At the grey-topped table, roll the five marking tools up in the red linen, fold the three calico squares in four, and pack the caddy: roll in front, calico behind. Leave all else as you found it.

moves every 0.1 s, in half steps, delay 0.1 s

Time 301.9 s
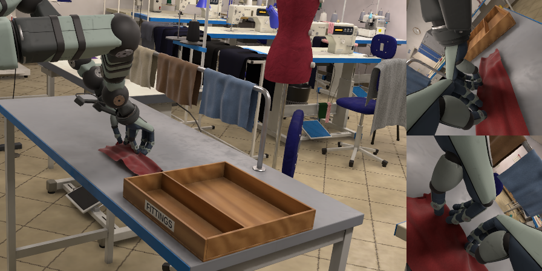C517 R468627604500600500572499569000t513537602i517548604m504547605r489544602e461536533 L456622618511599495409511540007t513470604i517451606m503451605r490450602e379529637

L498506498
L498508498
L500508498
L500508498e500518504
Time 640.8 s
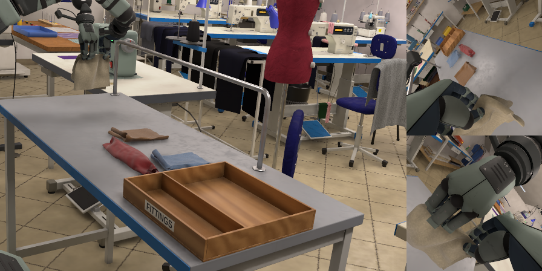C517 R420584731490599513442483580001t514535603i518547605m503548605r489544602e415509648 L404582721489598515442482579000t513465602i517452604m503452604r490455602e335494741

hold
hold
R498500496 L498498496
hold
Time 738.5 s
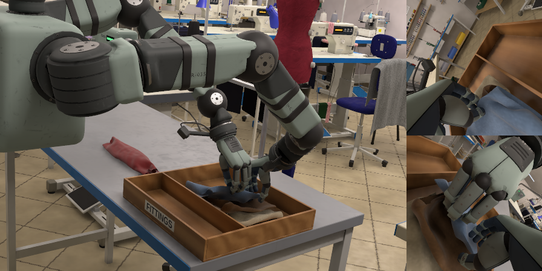C517 R545624539497600504441495581031t512518604i517561605m503561605r489561603e527533482 L531616532509599511441497580000t513465603i518453605m504452605r490458602e462524567

R491504505
R492506503
R494504501
R496502500
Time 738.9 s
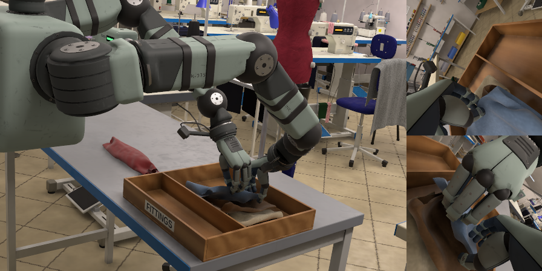C517 R544626540497600504441495581031t512518604i517561605m503561605r489561603e527534482 L531616532509599511441497580000t513465603i518453605m504452605r490458602e462524567

hold
R496500500
hold
hold
hold
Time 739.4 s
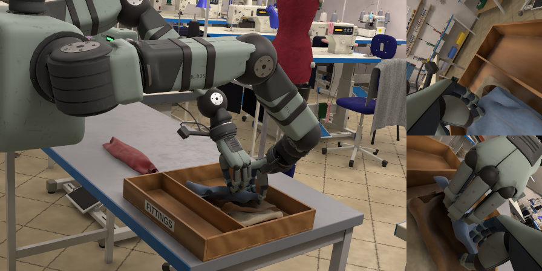C517 R544626540497600504441495581031t512518604i517561605m503561605r489561603e527534482 L531616532509599511441497580000t513465603i518453605m504452605r490458602e462524567

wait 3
Ri500499500r500498500
Rt501505499i500497499m500498499r500494500
Rt500501500i500499500m500499500r500498500
R496496502r500498500
Rt500503500i500498500m500499500r500498500
Rt500499500i500499500r500501500
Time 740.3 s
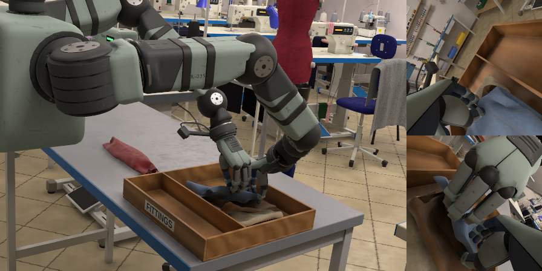C517 R544626540497600504441495581028t513519604i517560605m503560605r489558603e526534483 L531616532509599511441497580000t513465603i518453605m504452605r490458602e462524567

Rt500501500r500500499
Rt500504500i500497500m500498500r500497500
Rt500502500i500498500r500499500
Ri500499500m500499500r500498500
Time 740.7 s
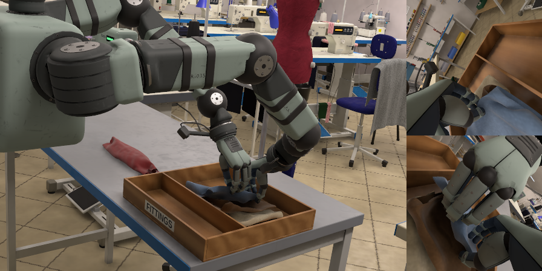C517 R544626540497600504441495581022t513523604i517557605m503558605r489555602e526534483 L531616532509599511441497580000t513465603i518453605m504452605r490458602e462524567

Rt500506499i500497499m500498500r500497500
Rt500499500i501500500m500501500r500501500
Rt500503500i500498500m500499500r500498500
R496496500t501506499i500496500m500498500r500498500
Rt501510498i500494499m500497499
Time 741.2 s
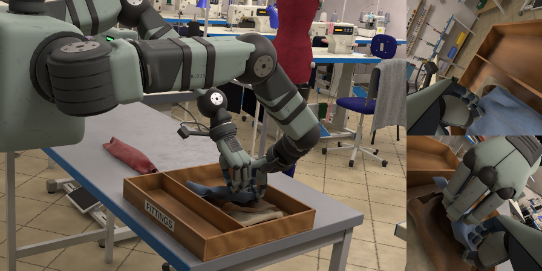C517 R544626540497600504441495581018t513526604i518555605m503557605r489554602e526534483 L531616532509599511441497580000t513465603i518453605m504452605r490458602e462524567

Rm500496499r500497500
Rt500506498i500496499r500497500
Rt500504499i500497499m500497500r500497500
R496498502
